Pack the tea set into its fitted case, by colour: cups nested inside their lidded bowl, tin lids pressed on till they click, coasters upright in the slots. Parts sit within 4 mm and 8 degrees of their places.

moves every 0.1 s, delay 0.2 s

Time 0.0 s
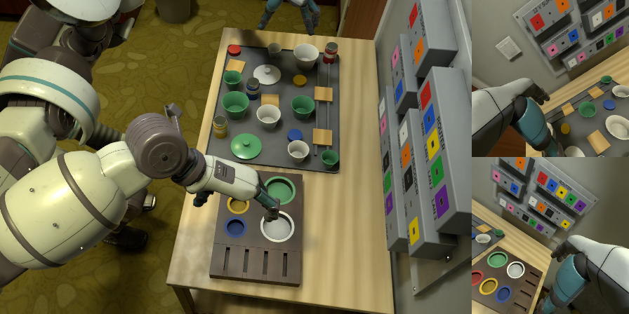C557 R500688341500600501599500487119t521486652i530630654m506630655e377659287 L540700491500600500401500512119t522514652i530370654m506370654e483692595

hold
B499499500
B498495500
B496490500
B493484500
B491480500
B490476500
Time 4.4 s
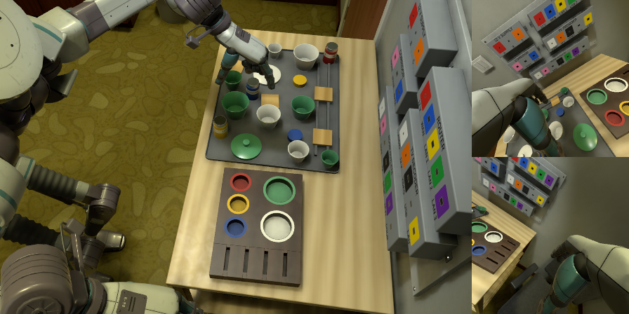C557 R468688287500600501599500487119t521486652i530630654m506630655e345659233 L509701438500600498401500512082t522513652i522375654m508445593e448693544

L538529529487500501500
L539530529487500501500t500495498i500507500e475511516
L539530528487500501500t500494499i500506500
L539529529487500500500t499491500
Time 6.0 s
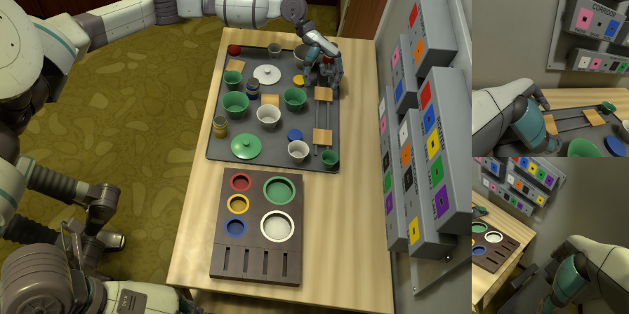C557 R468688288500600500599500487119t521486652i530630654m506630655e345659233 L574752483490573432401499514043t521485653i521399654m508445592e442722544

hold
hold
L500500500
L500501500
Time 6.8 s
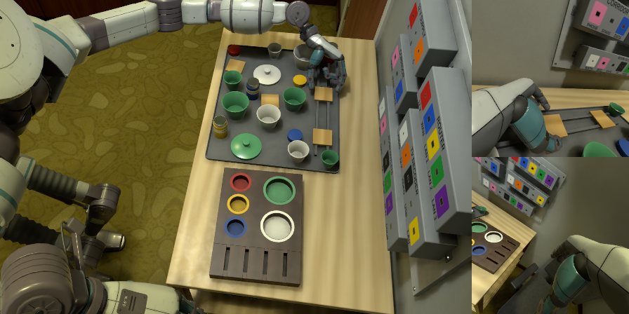C557 R468688287500600500599500487119t521486652i530630654m506630655e345659233 L577757485490571430401500514043t521485653i521399655m508445593e444726541

L500508500
L500505500
hold
L500501499
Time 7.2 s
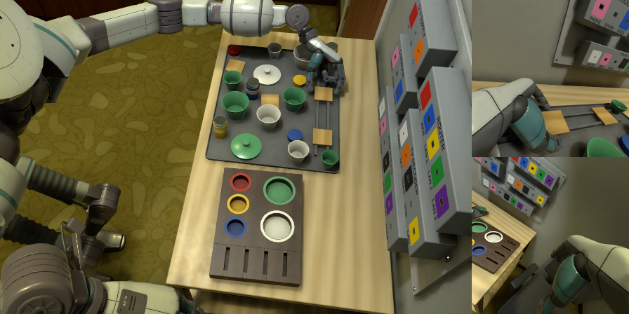C557 R468688287500600500599500487119t521486652i530630654m506630655e345659233 L576761485490571430401499514043t521485653i521399655m508445593e444727540

hold
hold
Lt500498500i500502500
Lt500495500i500505500
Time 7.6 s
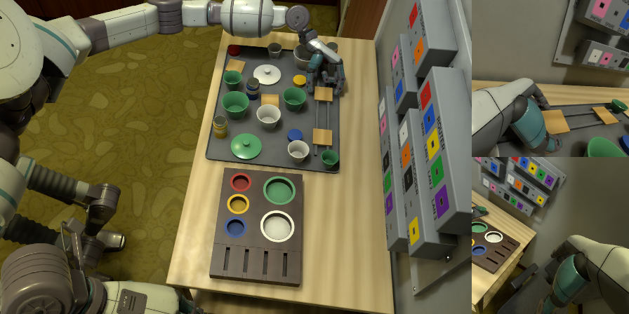C557 R468688287500600500599500487119t521486652i530630654m506630655e345659233 L576761485490571430401500514043t521485653i521399655m508445593e444727540

hold
Lt500495500i500505500
Lt500496500i500505500
Lt500498500i500503500m500500499
Lt500491499i501510499m500500497
Lt501484498i502516498m500501496
Lt501481497i502518497m500500496
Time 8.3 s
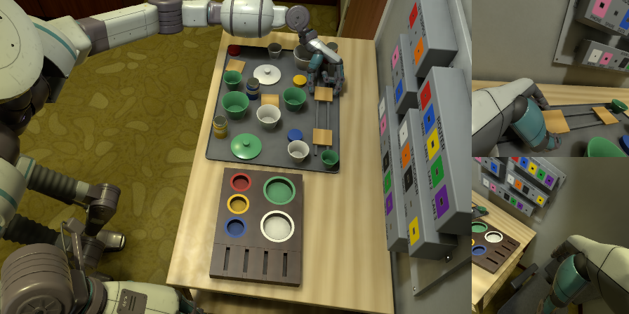C557 R468688287500600500599500487119t521486652i530630654m506630655e345659233 L576761485490571430401500514036t521481653i521404655m508445593e444727540

Lt502480497i503520497m500500496
Lm500500496
Lm500500496
Lm500500496
L500499500
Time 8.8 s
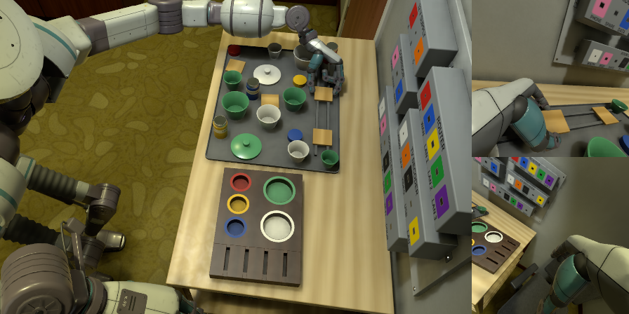C557 R468688287500600500599500487119t521486652i530630654m506630655e345659233 L576761485490571430401500514034t521480653i521405655m508445588e444727540

L500493500m500500496
L499486499501501499500
L498477492502503498500m500500497
L496471483504506496500m500499497
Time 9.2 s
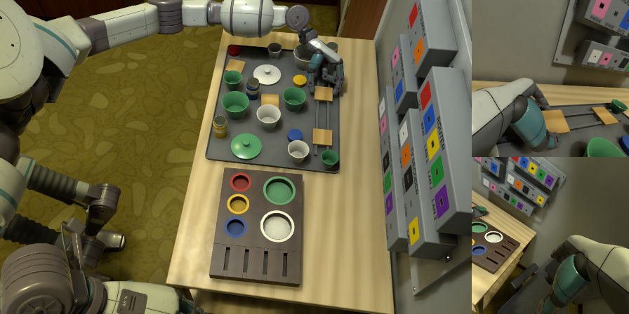C557 R468688288500600500599500487119t521486652i530630654m506630655e345659233 L576760485490571430401499514034t522480653i522405655m508445583e444727540

L493471470506510494500e506488499
L489476458507512493500e508490497
L487482450507513492500e509495494
L487488448507514492500e511498491
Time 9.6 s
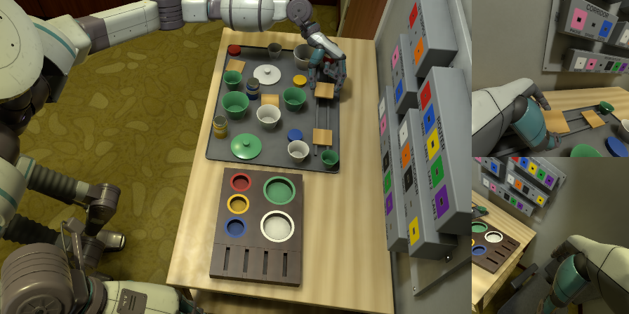C557 R468688288500600500599500487119t521486652i530630654m506630655e345659233 L575751479489574434402503521034t522480653i522405655m508445579e445723541

L487492447507514492500
L486494447508513492500
L486496446508513492500
L486497446507513492500e516499484
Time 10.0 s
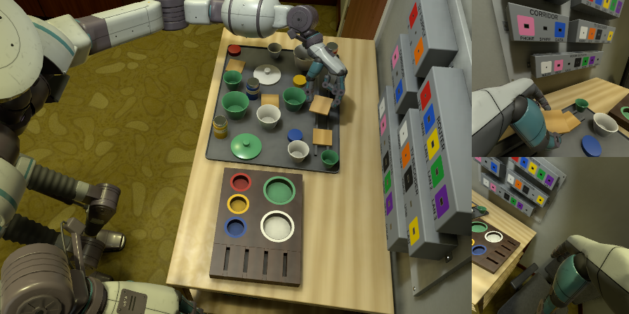C557 R468688287500600500599501487119t521486652i530630654m506630655e345658233 L569744455486584447411512543034t522480653i522405655m508444578e450722537

L486498446507513492500e518498482
L486497447507513492500e518499480
L486498446507514492500e519500477
L486498447507513492500e520498476
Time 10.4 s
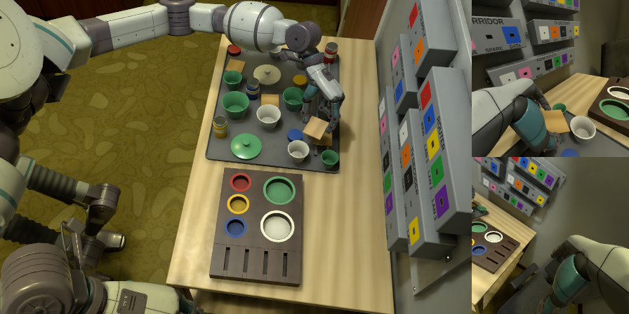C557 R468688287500600500599500487119t521486652i530630654m506630655e345658233 L562743432488591460423517561034t522480653i522405655m508444578e456721530

L485499447508513492500e520498474
L485498447508513492500e521497472
L485498446507513492500e521496470
L485498446507513492500e521496467
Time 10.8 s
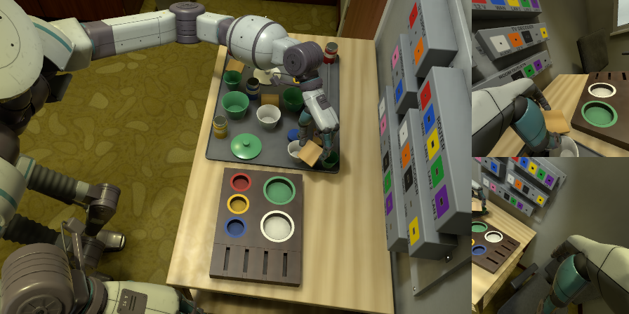C557 R468688287500600500599501487119t521486652i530630654m506630655e345658233 L557743412492595471437517576034t522480653i522405655m508444578e465721519

L485498446507513492500e521494465
L485498447507513492500e520493464
L485499447508513492500e519493461
L485499447508513492500e518492459
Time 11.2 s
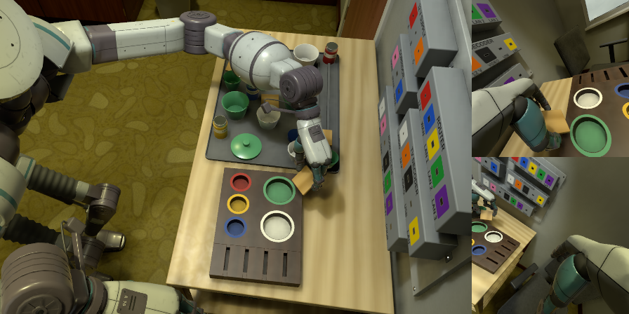C557 R468688288500600500599500487119t521486652i530630654m506630655e345658233 L550742389499599484456514588034t522480653i522405655m508444578e474719505

L485499446507513492500e517491458
L485499447507513492500e516490457
L484500447507513492500e514489455
L485500448507513492500e512489453
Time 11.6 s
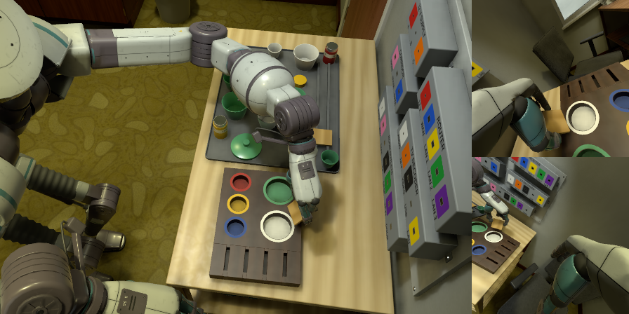C557 R468688287499600500599501487119t521486652i530630654m506630655e345658233 L543741363511599496478506597034t522480653i522405655m508444578e482715487

L486501451507512492500e509490455
L487504457506511493500e506492460
L491507471504507495500
L496510486502504497500
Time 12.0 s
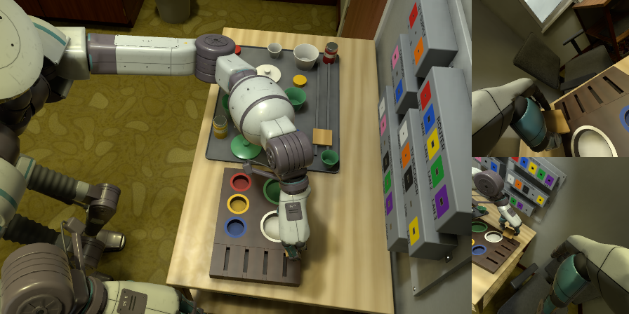C557 R468688287499600500599501487119t521486652i530630654m506630655e345658234 L538741343521598503496498600034t522480653i522405655m508444578e487711467

L499508496
hold
hold
hold
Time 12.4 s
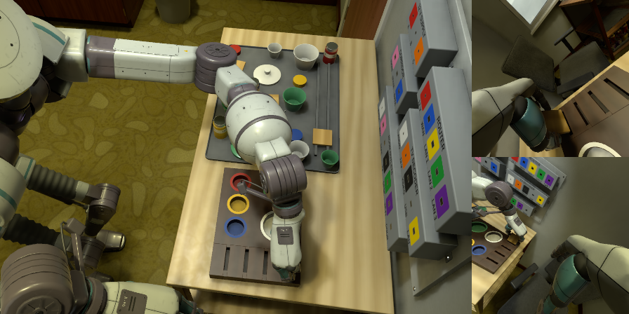C557 R468688287500600500599500487119t521486652i530630654m506630655e345658233 L535745333528596506505492600034t522480653i522405655m508444578e487710459

L499503501
L499506502499500499500
L500506501
L501504500
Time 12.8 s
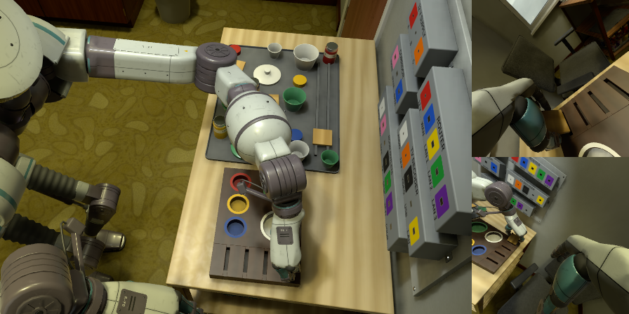C557 R468688287500600501599500487119t521486652i530630654m506630655e345658233 L535745333528596506505492600034t522480653i522405655m508444578e487711459

L502504499
L503503499500500499500
L502502499500501497500
L500502499500501495500
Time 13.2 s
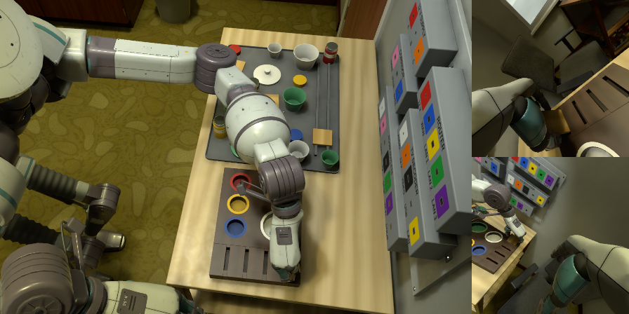C557 R468688288500600500599500487119t521486652i530630654m506630655e345658233 L535747333528596505505493600034t522480653i522405655m508444578e487712460

L498502499499501492500
L496501499499501489500
L494502500497502488500
L494503501496503487500
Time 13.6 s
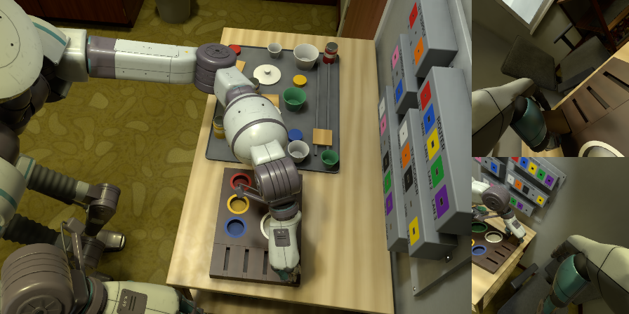C557 R468688288500600500599500487119t521486652i530630654m506630655e345659233 L536748332536593504506493600034t521480653i522406655m508444578e487713461

L494504503495503487500t504479497e496509520
L493504504495503488500e495510521
L492505503495503489500e495512517
L494505502496502490500
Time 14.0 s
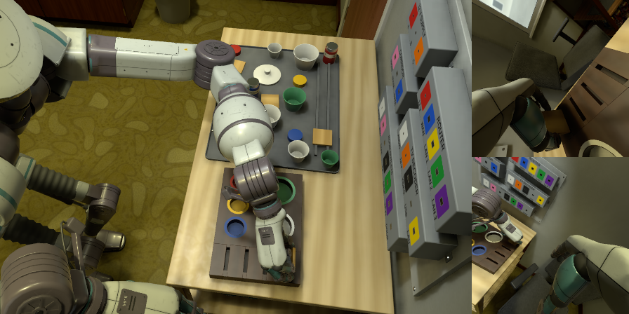C557 R468688288500600501599500487119t521486652i530630654m506630655e345659233 L534749333553585498508497600035t521480653i522406655m508444578e485716468

L495505501498501491500
L495505501499500493500
L496504500500500496500
L499501500
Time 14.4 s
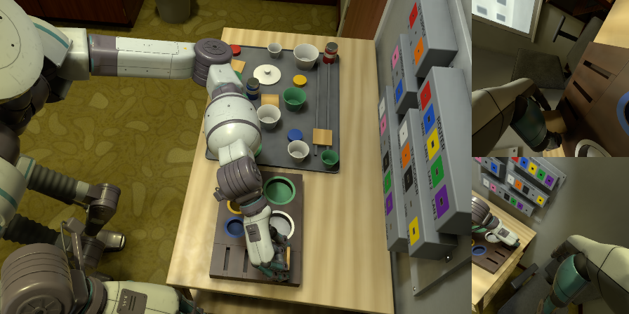C557 R468688288500600501599500487119t521486652i530630654m506630655e345659233 L532750334565575492511501599035t523480653i522406655m508444578e483721474

hold
hold
L499503500499500498500
L497506500499500497500
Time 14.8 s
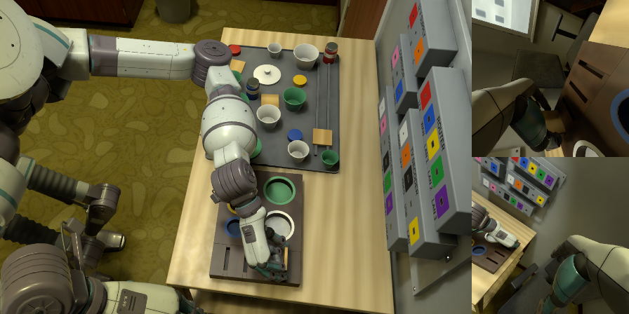C557 R468688287500600500599500487119t521486652i530630654m506630655e345659233 L531751334568573492511501599035t523480653i522406655m508444578e483722475

L497507500500500498500
L499504500t501479497i502518497
L500503500
hold
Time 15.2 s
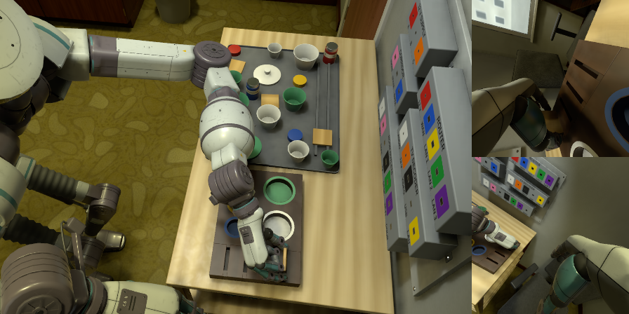C557 R468688288500600500599500487119t521486652i530630654m506630655e345659233 L531753334570571491511501599035t522480653i522406655m508444578e482724475

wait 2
Lt501490499i501510499
Lt500501500i500501500
Li500499500
Lt500501500
Li500499500
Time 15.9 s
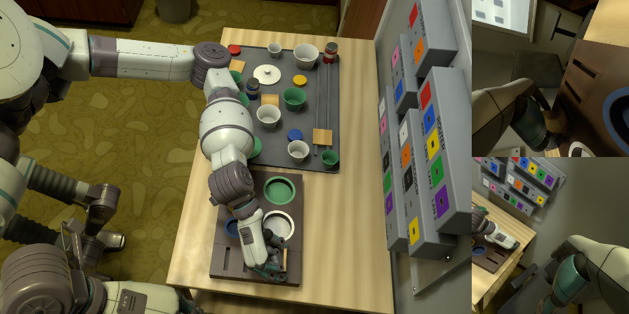C557 R468688287500600500599500487119t521486652i530630654m506630655e345659233 L531753334570571491511501599036t522481654i521404655m508444578e482725475

Lt500501500
Lt500505500i500495500m500500501
Lt500507500i500493500m500501507
Lt500505500m500502509
Lt500501500i500498500m500501510
L500495500m500500507
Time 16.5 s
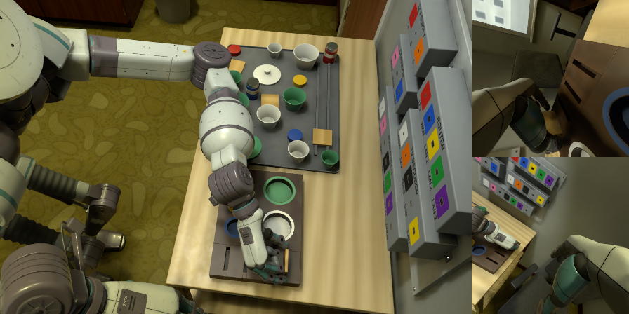C557 R468688287500600500599500487119t521486652i530630654m506630655e345659233 L531754334570571491511501599045t522487654i521398655m508445582e482725475

L500486500m500499505
L500475501499499501500
L501466503497496504500m500500502
L504463509494493507500e503484505
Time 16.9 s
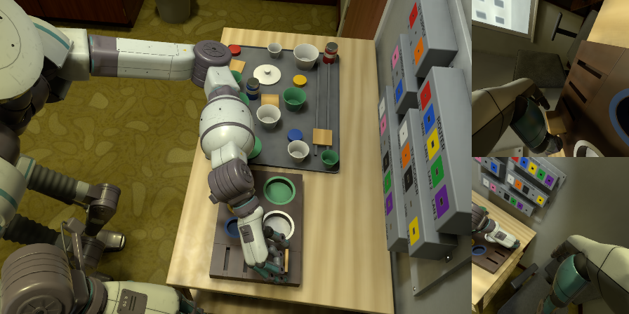C557 R468688287500600500599500487119t521486652i530630654m506630655e345659233 L531749334570571491511501599045t522487654i521397655m508446591e483723475

L508465517492491510500
L512473527491490512500
L514482534491490513500
L515490537491489512500
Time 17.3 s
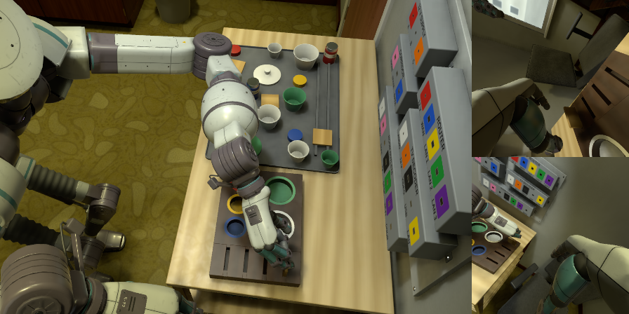C557 R468688287500600501599500487119t521486652i530630654m506630655e345659233 L532736338564577492502510600045t522487654i521397655m508446593e484717478

L515496538491489512500
L515499538491489512500e488506530
L516499539490489512500e487505530
L516499539490489512500
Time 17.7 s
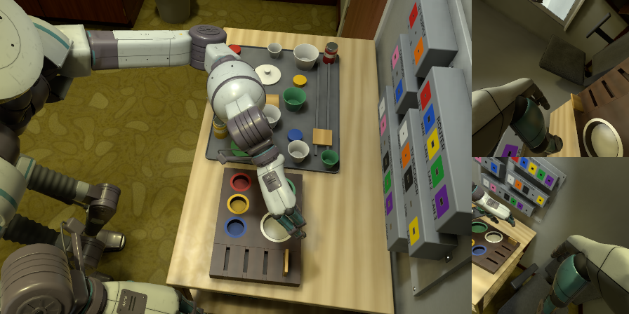C557 R468688288500600501599500487119t521486652i530630654m506630655e345659233 L538731353549586489483522596045t522487654i521397655m508446593e480719490

L516500539491490512500
L516500539491490512500
L516500539491489512500
L515500539491489512500e486502524
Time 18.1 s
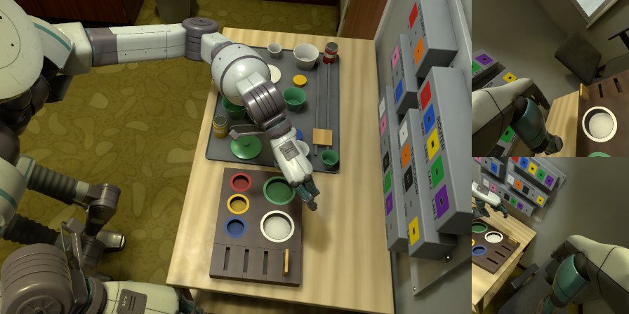C557 R468688288500600501599500487119t521486652i530630654m506630655e345659233 L545731372533593482460531586045t522487654i521397655m508446593e474722502

L515499540491489512500e486500524
L516499540491489512500e486501522
L516501539491489512500
L515501539491490512500
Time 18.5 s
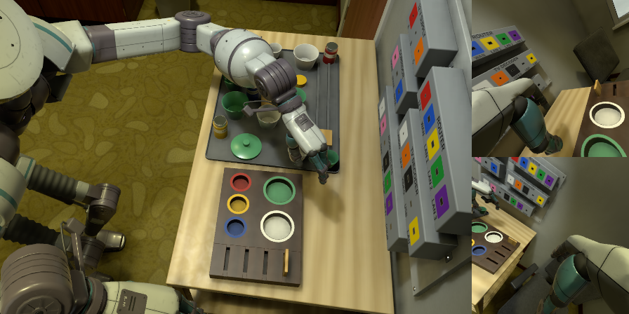C557 R468688287500600501599500487119t521486652i530630654m506630655e345659233 L550730387521594474443533575045t522487654i521397655m508446593e468723513

L515501540491489512500
L515502539490489512500
L515504539490489512500e487500516
L515507539491490512500
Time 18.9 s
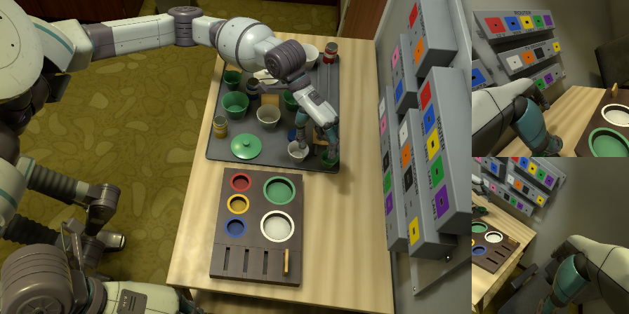C557 R468688287500600501599500487119t521486652i530630654m506630655e345659233 L557731406507592462424530558045t522487654i521397655m508446593e462725521

L515508539491490512500
L514512538491489513500
L514516537491489512500
L512521534491489512500
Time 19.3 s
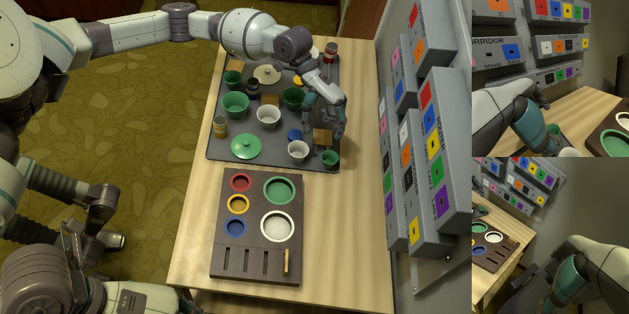C557 R468688287500600501599500487119t521486652i530630654m506630655e345659233 L563733421498587451413523543045t522487654i521397655m508446593e456726528

L511527531491489512500e488507509
L509530525491490512500
L506532517492490511500
L503532509494492508500
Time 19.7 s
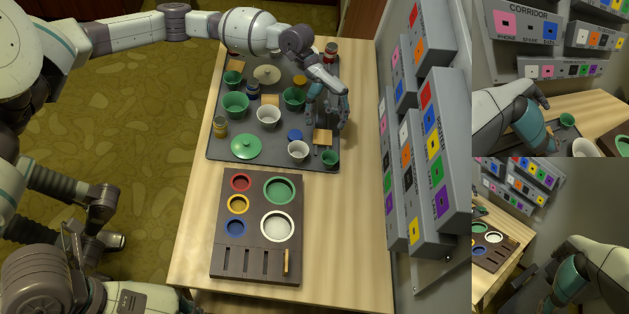C557 R468688287500600501599500487119t521486652i530630654m506630655e345659233 L568742435492578438404510525045t522487654i521397655m508446593e451729532

L502525503
L501516501499499501500
hold
hold
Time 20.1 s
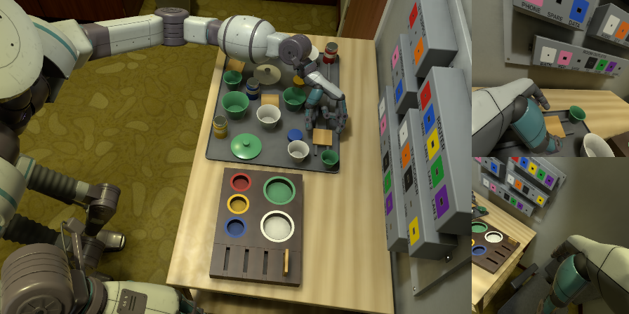C557 R468688288500600501599500487119t521486652i530630654m506630655e345659233 L570754440490571430401500514045t522487654i521397655m508446593e448734532

hold
hold
L501503499t500499500i501501500
L501507499501500499500t500493500i501506500m500500498
L501511499t500498500i500502500m500499500
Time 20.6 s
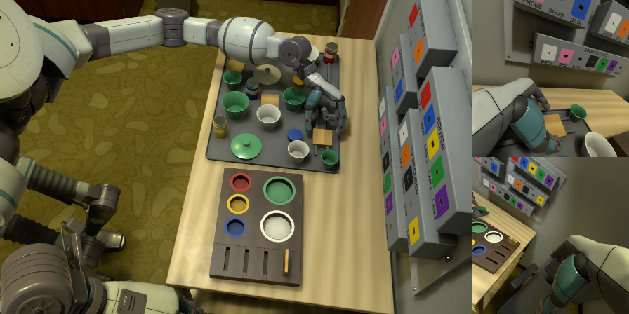C557 R468688287500600500599500487119t521486652i530630654m506630655e345659233 L570756440490571430401499514045t522487654i521397655m508446593e448735532

L500511500t500501500i500499500m500500501
L500509500
L500506500i500498500
L500504500
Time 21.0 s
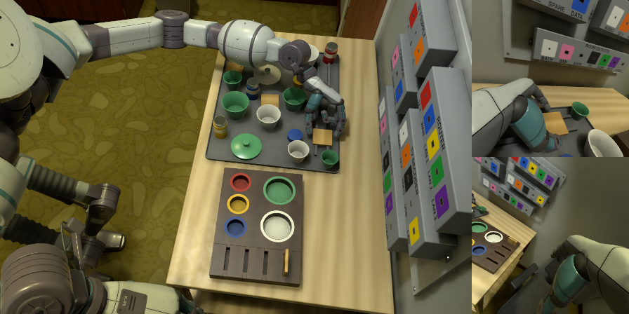C557 R468688287500600500599500487119t521486652i530630654m506630655e345659233 L570759440490571431401500514040t522483654i522401655m508445592e447737532

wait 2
Lt500499500i500501500
Lt500495500i500504500
hold
Li500505500
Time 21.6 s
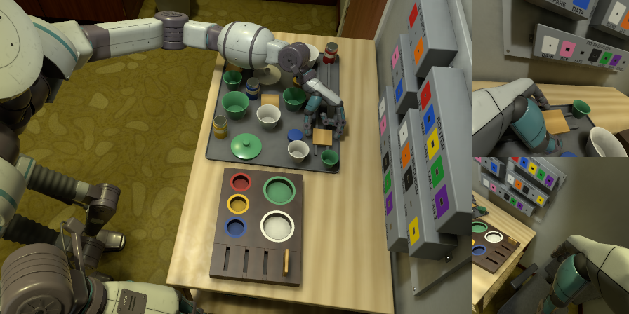C557 R468688287500600500599500487119t521486652i530630654m506630655e345659233 L570762440490571431401500514044t522486654i522398655m508446593e447737531

Lt500496500i500505500
Lt500496500i500505500
Lt500500499i500501500
Lt500493499i500507499m500500498
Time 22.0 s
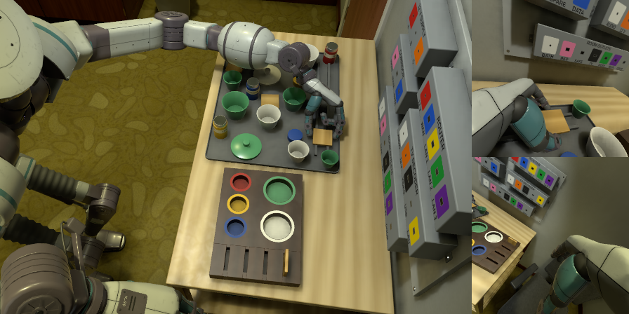C557 R468688287500600500599500487119t521486652i530630654m506630655e345659233 L570762440490571431401500514036t522482654i522403655m508446593e447737531

Lt501486498i502514498m500501496
Lt501481498i502519497
Lm500500496
Lt501480497i502520497m500500496
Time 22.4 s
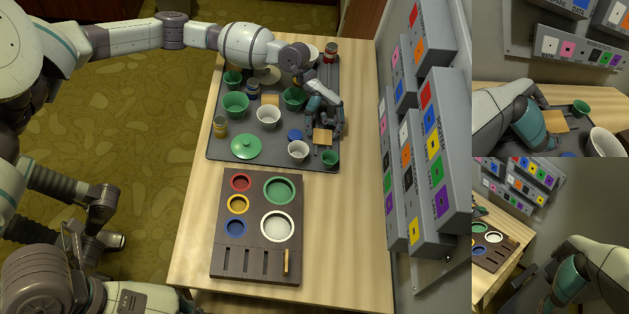C557 R468688287500600500599500487119t521486652i530630654m506630655e345659233 L570762440490571431401500514035t521481653i521405655m509446591e447737531

Lm500500496
Lm500500496
Lm500500496
L500499500
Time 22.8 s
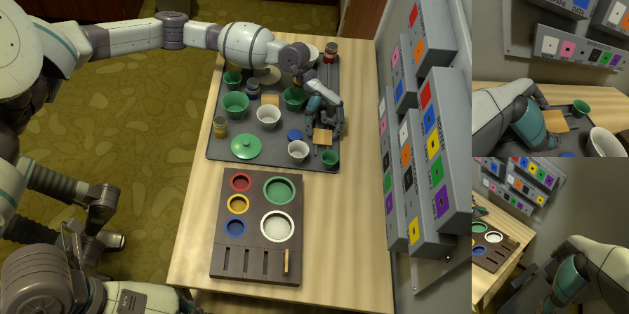C557 R468688287500600500599500487119t521486652i530630654m506630655e345659233 L570762440490571431401500514033t521480653i521405655m509446586e447737531

L500493500m500500496
L499486499500501500500e503492503
L497479494502504498500e506489501
L495474487504508495500m500498498e508489498
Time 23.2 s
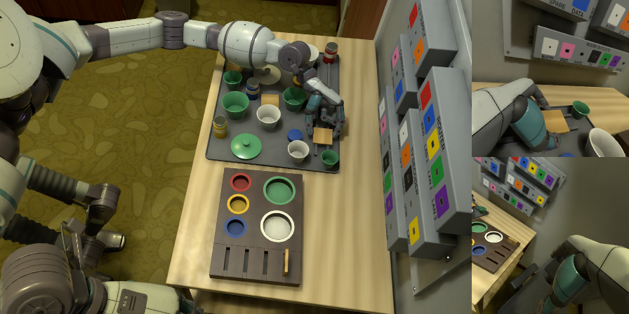C557 R468688288500600500599500487119t521486652i530630654m506630655e345659233 L570760440490571430401500514033t521480653i521405655m509446581e447737531

L491473476506511493500
L487477468508513492500
L484482463508514492500
L483487462508514491500
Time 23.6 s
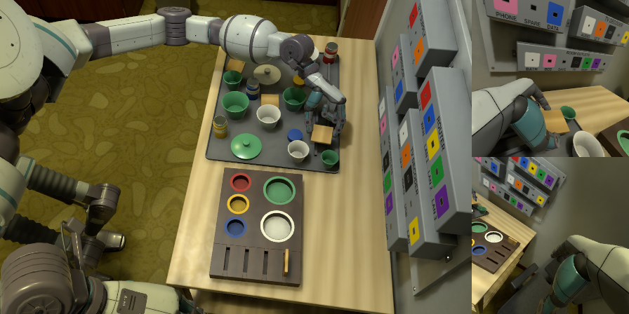C557 R468688288500600500599500487119t521486652i530630654m506630655e345659233 L567749433487577437404507527034t521480653i521405655m509444579e451732531

L483491460508514491500
L483492460508514491500e516494484
L482495459508515492500
L482495459508514492500
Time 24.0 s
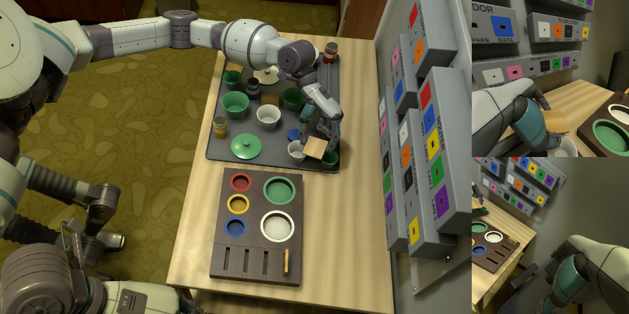C557 R468688288500600500599500487119t521486652i530630654m506630655e345658233 L559744416487586450414515548034t521480653i521405655m509444579e457731525

L482498459508514491500
L483497460508514491500
L482498459508514492500e517494478
L482498459508514491500e517492477
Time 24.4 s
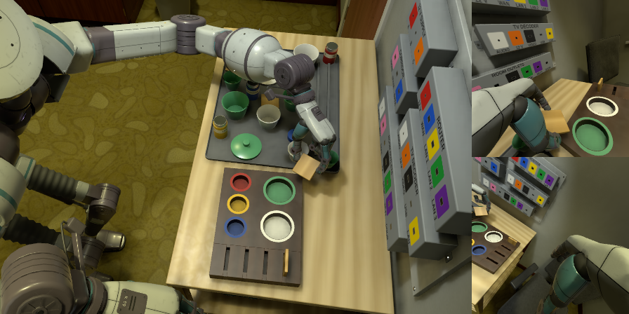C557 R468688287500600500599501487119t521486652i530630654m506630655e345658233 L552743399490593464429518568034t521480653i521405655m509444579e463729517

L481499459508514491500e517493475
L481498459508514492500
L481499460508514492500
L481498460508514491500
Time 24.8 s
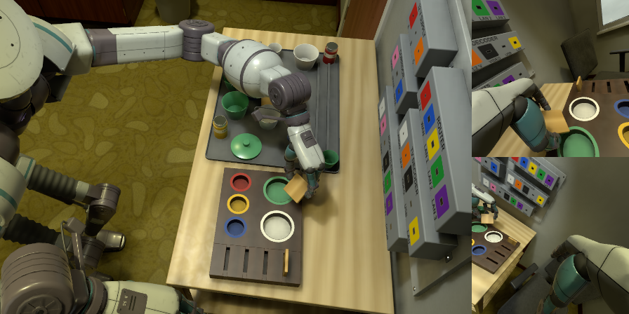C557 R468688288500600500599501487119t521486652i530630654m506630655e345658233 L544743381496597478447517583034t521480653i521405655m509444579e470727507

L481499459508514491500
L481499459508514491500e516488467
L481499460508514491500
L481499460508514491500
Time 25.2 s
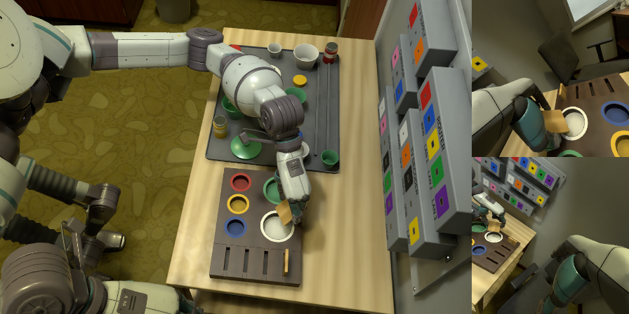C557 R468688288500600500599500487119t521486652i530630654m506630655e345658233 L536742364506599490468511594034t521480653i521405655m509444579e477724493

L481500460508514491500
L481501460508514492500
L482502462508513492500e510486464
L484503467507512493500
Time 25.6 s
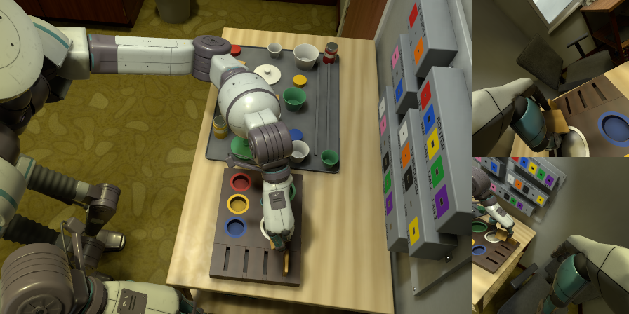C557 R468688288500600500599501487119t521486652i530630654m506630655e345658233 L528742347519598500490502600034t521480653i521405655m509444579e483719478

L489506478504508495500
L494510489502504497500
L498508497
hold
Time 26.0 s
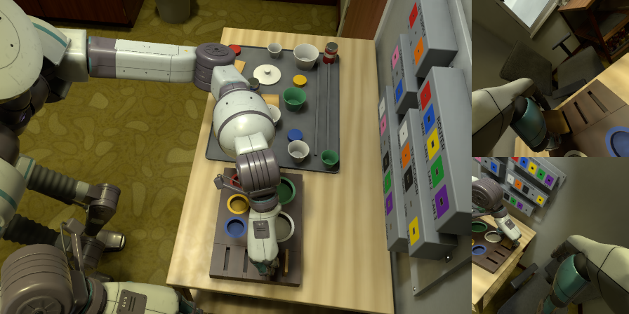C557 R468688287500600500599500487119t521486652i530630654m506630655e345658233 L522744335528596505504493600034t521480653i521405655m509444579e486715465

hold
hold
L501502500500500502500
L501505500500501503500
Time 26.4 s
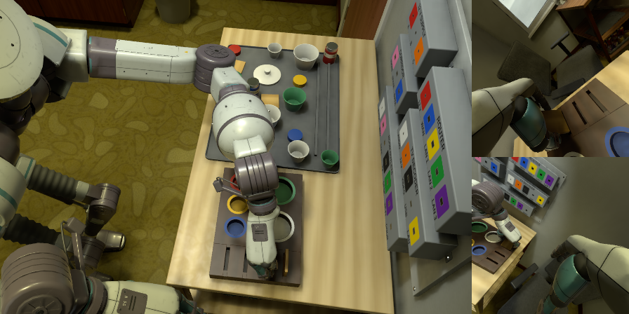C557 R468688288500600500599500487119t521486652i530630654m506630655e345659233 L522746334529596505505493600034t521480653i521405655m509444579e486716464

L502505500
L502504500
L502503500
L502503499500500499500
